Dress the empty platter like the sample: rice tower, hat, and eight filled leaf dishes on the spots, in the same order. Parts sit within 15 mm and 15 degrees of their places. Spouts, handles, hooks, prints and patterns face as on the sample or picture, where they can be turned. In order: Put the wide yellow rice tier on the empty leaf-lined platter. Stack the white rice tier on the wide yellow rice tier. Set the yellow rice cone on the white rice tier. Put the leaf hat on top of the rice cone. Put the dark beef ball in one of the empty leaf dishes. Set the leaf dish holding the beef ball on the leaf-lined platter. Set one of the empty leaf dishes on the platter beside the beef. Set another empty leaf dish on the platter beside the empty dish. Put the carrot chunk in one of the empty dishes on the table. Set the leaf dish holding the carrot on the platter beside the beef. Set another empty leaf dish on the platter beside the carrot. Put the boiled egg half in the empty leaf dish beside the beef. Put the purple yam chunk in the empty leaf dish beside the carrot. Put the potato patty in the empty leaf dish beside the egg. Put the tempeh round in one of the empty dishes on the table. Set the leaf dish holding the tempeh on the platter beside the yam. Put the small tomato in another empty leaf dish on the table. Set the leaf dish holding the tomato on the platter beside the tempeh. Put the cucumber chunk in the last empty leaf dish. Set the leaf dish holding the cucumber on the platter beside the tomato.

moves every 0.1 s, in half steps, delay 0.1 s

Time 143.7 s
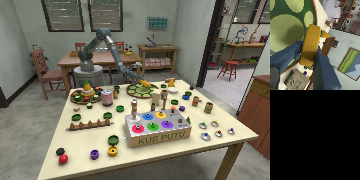C527 R527647590583551522549414513035e427536609

hold
R498494502
hold
R498498502
R496508504
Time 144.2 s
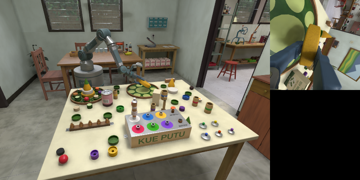C527 R527647590583551522549414512035e428536609

R496518504
R496528504
R496532502
R496528502
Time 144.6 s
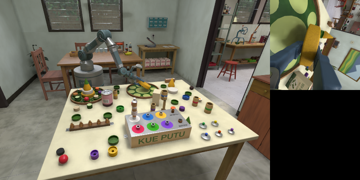C527 R527652590583551522549414512035e429539608

R498520502500502500524
R498508502
hold
R496498502
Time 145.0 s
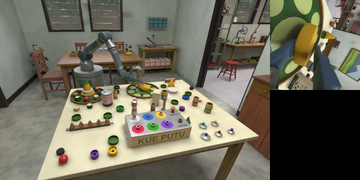C527 R527656590583551521549414512059e431542607

hold
hold
hold
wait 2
R498496504
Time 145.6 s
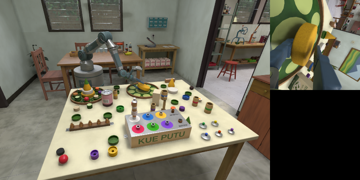C527 R526657590583551521549414512059e431543606

hold
hold
hold
R496498502498498506506
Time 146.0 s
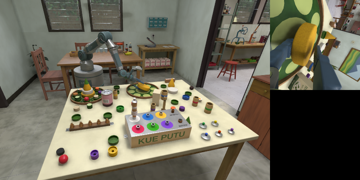C527 R526657590583551521549414512059e431542607

R496500500495498512512
R498500500495498516500
R500502502495500518512
R504502502495500518500
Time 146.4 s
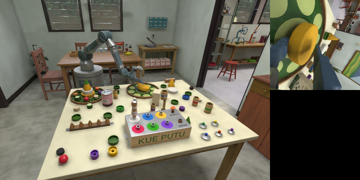C527 R526657590579558521556419515076e431541608

R504504504495500516506
R504504504495500516500
R502506502495500516506
R502506504495500516500
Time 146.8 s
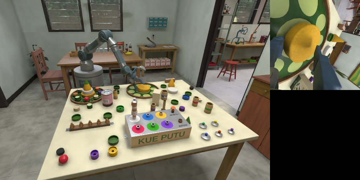C527 R528659590570569519567427517090e432540611

R502506504495500514500
R498502502
R490500497
R484498497
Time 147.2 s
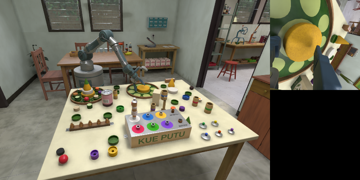C527 R528660590566573517571432519090e433540612

R484496499
hold
hold
hold
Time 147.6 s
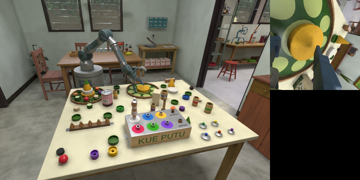C527 R526660590566573517571432519090e432539612

hold
R494488502
R490476499
R488464499496498502500
R488460499494492502500
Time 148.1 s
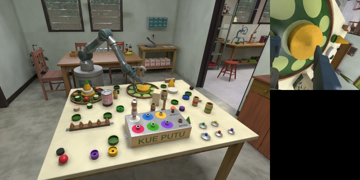C527 R525658589566573517571432519090e430536612

R484468495488484503500
R474482491484478503500
R471488486480474505500
R467492486478470505481
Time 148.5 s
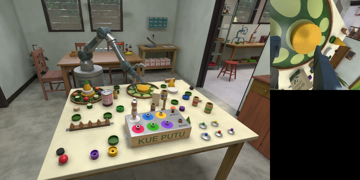C527 R522653588563576518570435531090e427533613

R467494486478468505500
R467496488480468505500
R467496486480466505500
R467496486480466505500
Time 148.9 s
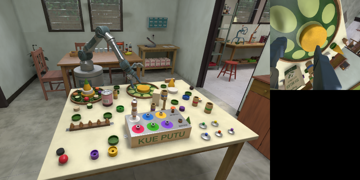C527 R515652585556581519562444555070e425531612

R469496486484470505500
R474494491486474503500
R480494495490482503500
R486494499494490502500
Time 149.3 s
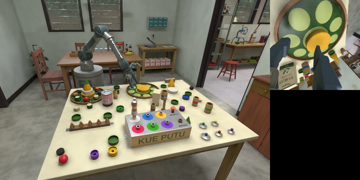C527 R509651582549584520549454574071e423530611

hold
R496496502500498500500
hold
hold
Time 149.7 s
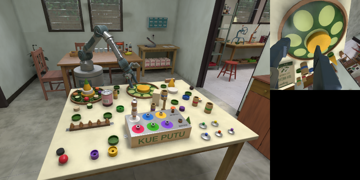C527 R508651581548585521545456578071e422529611

hold
B499505500
B498513500
B496523500
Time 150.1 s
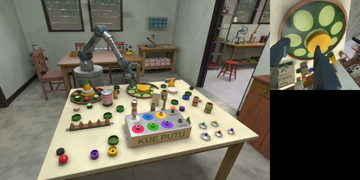C527 R508651581548585521545456578071e422530611

B495532501
B493540501
B492548501
B491555500
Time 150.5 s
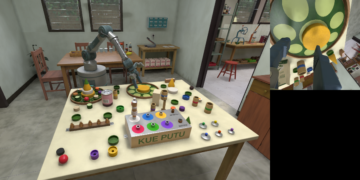C527 R523651583548585521545456578071e440530613

B491561501
B490565501
B489569501
B488571501
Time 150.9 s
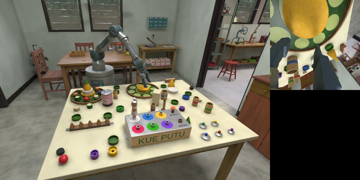C527 R549651586548585521545456578071e467530615

B488571501
B488569501
B489567501
B490564501
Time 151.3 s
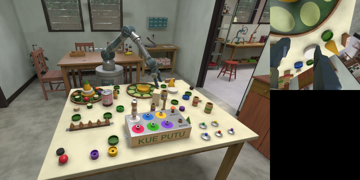C527 R575651589548585521545456578071e489530618

B491560501
B491553501
B492546500
B494538500
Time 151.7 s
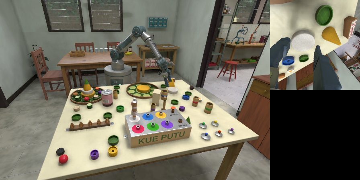C527 R601651592547585521544456578071e514529621

B495530500
B497520501
B498510500
hold
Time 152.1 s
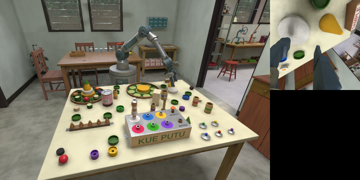C527 R614651594547585521544456578071e527529623

hold
hold
hold
R496500502498496500500
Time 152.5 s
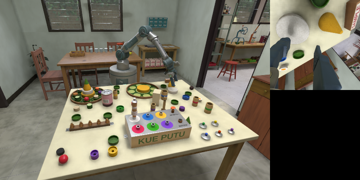C527 R614651594548585521544456578071e528529623

R490502499496492500500
R484506495494486502500
R478508493490480503500
R472508492488474503500
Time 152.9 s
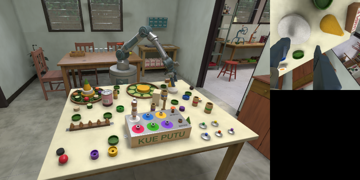C527 R613652594546586522540458581071e528530622

R468508492486470503500
R469508490486466503500
R469508490486466503500
R467508488488466503500
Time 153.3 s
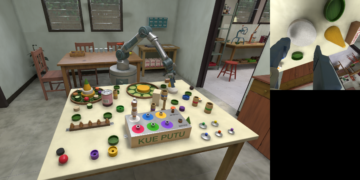C527 R607654591540589522522467592071e527530621

R467508488488466503500
R467506488488464503500
R467506490488464503500
R467508490490464503500
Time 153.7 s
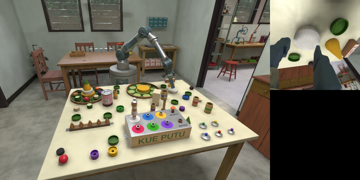C527 R601656588532592523499476597071e527531619

R467508490492466504500
R467508490492466504500
R467508490492464502500
R469510490492464502500
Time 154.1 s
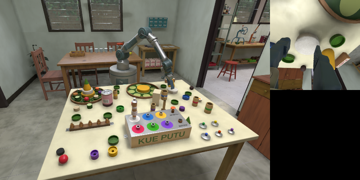C527 R594658586524594525475481595071e526532617

R469510490494464504500
R471512490494468504500
R474512493496474502500
R482510495498482502500
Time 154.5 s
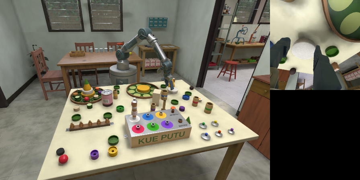C527 R588661583517595526451485586071e526534615

R488508497498490502500
R494506500498496500500
hold
hold
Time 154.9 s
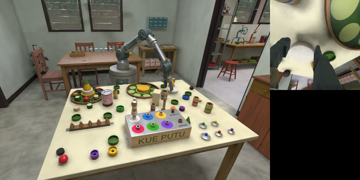C527 R586664582514596526444486581071e526535613

hold
R498504504
R498514506
R496530508
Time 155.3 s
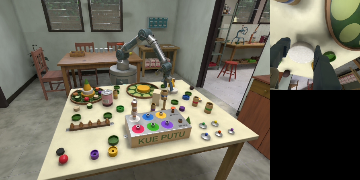C527 R586665583514596526444486582071e527536613

R496542508
R501542510500500500500
R509532515
R521514515500496500500
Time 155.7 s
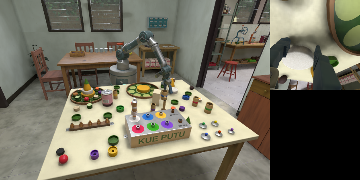C527 R586673584514596526444486581071e529540612

R531504514500494500500
R545498515500488500500
R553498519500480500500
R559498519500476500500
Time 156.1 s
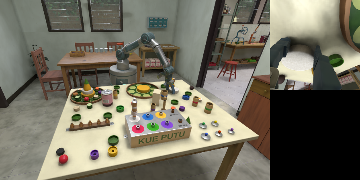C527 R593674587511596527439485578071e533544613

R559496521500474500500
R555496523500472498500
R553496523500472498500
R549496525500472498500
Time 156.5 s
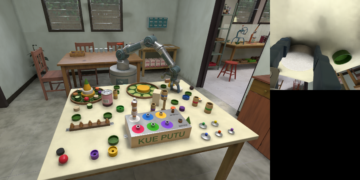C527 R606675591506595529425485564071e540551615

R545498525498472498500
R544500531498476498500
R544498537500482500500
R543498553500488500500
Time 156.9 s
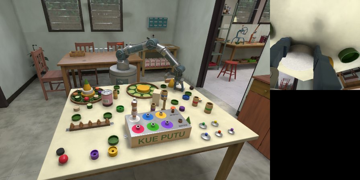C527 R615675596501596529414485549071e547558619

R540496564
R538496574500498498500
R534496574500496498500
R528498566500486498500
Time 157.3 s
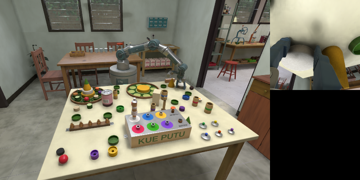C527 R624675609499596529412485545071e552561625

R525498556500478500500
R523498553500474500500
R521498557502472500500
R518496567502472500500
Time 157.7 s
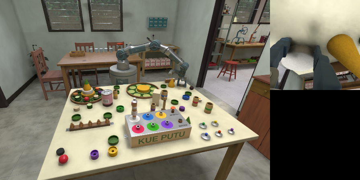C527 R630675621495596529406485531071e556563632

R516496573500472500500
R512496579500474498500
R507496581500476498500
R502496576500480500500
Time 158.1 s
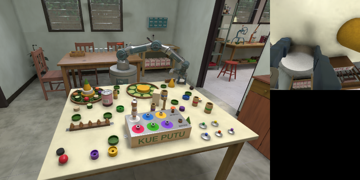C527 R633675636489595528402485512071e560565640

R500496568500484500500
R497498552500490500500
R496496536502494500500
R497496526502496500500
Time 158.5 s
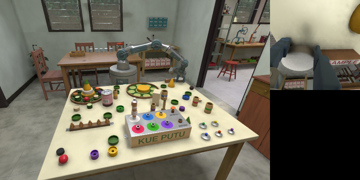C527 R633675648486596526401485502071e561564648

R497498518
R497498512
hold
hold
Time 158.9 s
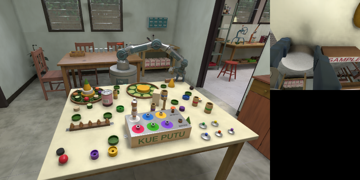C527 R633674651486595527401485501071e562563650

hold
R498492494
R499482488
R501464488498498498500
R500450496496496498500
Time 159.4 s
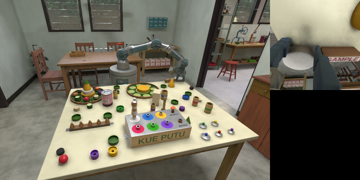C527 R634671649486595527401486500071e561562649

R500450504492492496500
R497462510486486493500
R499468516480478491500
R501470518477474489500
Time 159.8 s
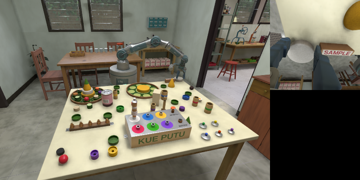C527 R634664650488597519401489494071e559556652

R501472518475472489500
R501474516474472491500
R503476516474472493500
R503478516474472495500
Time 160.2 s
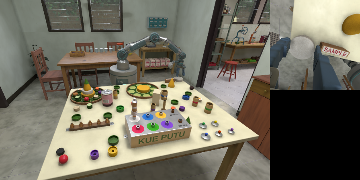C527 R634659653494600500403494475071e556547660

R501480518474472497500
R501480518472472496500
R501482516472474496500
R501484516472474498488
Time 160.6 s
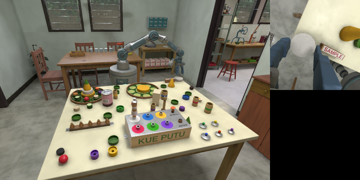C527 R635655657499598478411490456071e554542670

R501486516474474501500
R501486516472474502500
R501486516472474502500
R501488516472474502500
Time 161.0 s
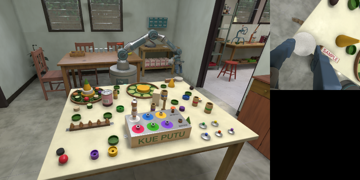C527 R636653660503593462419480444059e553541676

R499490516472476504500
R499490516470476506500
R501492516469478508500
R501492516469478508500
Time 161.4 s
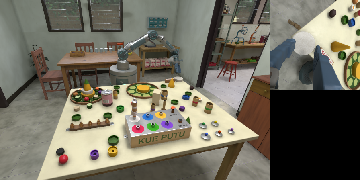C527 R637651663509582443433463436059e553544686

R501494516471478508500
R501494516471478510500
R501498516469480510500
R501500516469482512500
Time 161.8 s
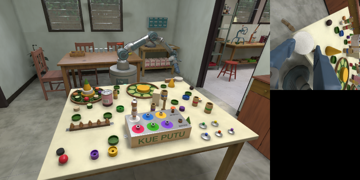C527 R637650667512571431445447436059e554547691

R499500516469482512500
R501500516469482514500
R499502516467484514500
R501504516467486514500
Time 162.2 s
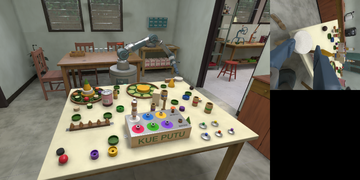C527 R638651671516553417461426445059e556557700

R501508516469486516500
R501508516469488516500
R499510516469490516500
R499514516467490516500
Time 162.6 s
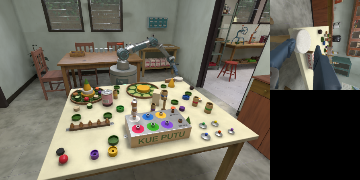C527 R639653674519535408475412461059e558568706

R499518516467490518500
R499520516467492518500
R501524516469494518500
R501530516469494518500
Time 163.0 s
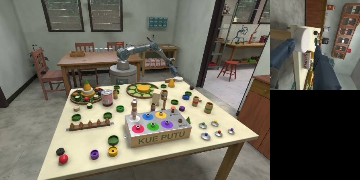C527 R639657678520518404487403479059e560580710

R501534516471496516500
R499534514475496513500
R498530506483498509500
R496522502490498505500
